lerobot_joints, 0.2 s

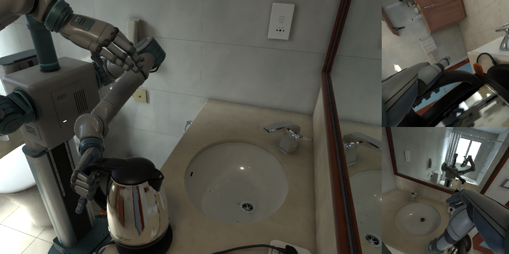R joints 153 51 74 96 99 82 -156, 474 -89 465, 5 45 -89, 98 17 14, 93, tips 15 -10 122, 21 103 119, 4 105 123, -13 105 119, -28 101 98. L joints 118 3 68 104 -143 -47 38, 515 -241 165, 93 -12 -35, 16 99 6, 0, tips 65 -96 79, 21 -31 64, 5 -27 58, -11 -25 52, -26 -28 56. Torso joints 702. Camera 944 -549 683, -43 73 -53, 86 51 0
{"right_j1.pos": 153.1, "right_j2.pos": 51.1, "right_j3.pos": 74.2, "right_j4.pos": 96.1, "right_j5.pos": 98.7, "right_j6.pos": 81.7, "right_j7.pos": -155.6, "right_grip.pos": 100, "right_thumb_x.pos": 14.8, "right_thumb_y.pos": -9.7, "right_thumb_z.pos": 122.0, "right_index_x.pos": 21.3, "right_index_y.pos": 103.4, "right_index_z.pos": 119.1, "right_middle_x.pos": 3.9, "right_middle_y.pos": 105.1, "right_middle_z.pos": 122.9, "right_ring_x.pos": -12.6, "right_ring_y.pos": 105.4, "right_ring_z.pos": 119.5, "right_little_x.pos": -28.4, "right_little_y.pos": 101.5, "right_little_z.pos": 98.4, "left_j1.pos": 117.8, "left_j2.pos": 3.3, "left_j3.pos": 68.1, "left_j4.pos": 104.1, "left_j5.pos": -142.5, "left_j6.pos": -47.1, "left_j7.pos": 37.7, "left_grip.pos": 0, "left_thumb_x.pos": 64.6, "left_thumb_y.pos": -95.8, "left_thumb_z.pos": 78.9, "left_index_x.pos": 21.4, "left_index_y.pos": -31.2, "left_index_z.pos": 64.2, "left_middle_x.pos": 4.8, "left_middle_y.pos": -27.4, "left_middle_z.pos": 57.7, "left_ring_x.pos": -11.1, "left_ring_y.pos": -25.1, "left_ring_z.pos": 52.3, "left_little_x.pos": -25.6, "left_little_y.pos": -28.1, "left_little_z.pos": 55.6, "t1.pos": 702.5}

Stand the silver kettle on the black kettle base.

{"right_j1.pos": 153.2, "right_j2.pos": 51.2, "right_j3.pos": 74.2, "right_j4.pos": 96.2, "right_j5.pos": 98.6, "right_j6.pos": 81.7, "right_j7.pos": -155.5, "right_grip.pos": 100, "right_thumb_x.pos": 14.8, "right_thumb_y.pos": -9.7, "right_thumb_z.pos": 122.0, "right_index_x.pos": 21.3, "right_index_y.pos": 103.4, "right_index_z.pos": 119.1, "right_middle_x.pos": 3.9, "right_middle_y.pos": 105.1, "right_middle_z.pos": 122.9, "right_ring_x.pos": -12.6, "right_ring_y.pos": 105.3, "right_ring_z.pos": 119.5, "right_little_x.pos": -28.4, "right_little_y.pos": 101.5, "right_little_z.pos": 98.4, "left_j1.pos": 118.1, "left_j2.pos": 3.1, "left_j3.pos": 68.1, "left_j4.pos": 104.3, "left_j5.pos": -142.2, "left_j6.pos": -47.4, "left_j7.pos": 37.4, "left_grip.pos": 0, "left_thumb_x.pos": 64.4, "left_thumb_y.pos": -95.2, "left_thumb_z.pos": 79.6, "left_index_x.pos": 22.3, "left_index_y.pos": -32.6, "left_index_z.pos": 58.6, "left_middle_x.pos": 4.8, "left_middle_y.pos": -30.4, "left_middle_z.pos": 53.8, "left_ring_x.pos": -10.9, "left_ring_y.pos": -27.1, "left_ring_z.pos": 47.2, "left_little_x.pos": -26.3, "left_little_y.pos": -28.6, "left_little_z.pos": 51.8, "t1.pos": 702.7}
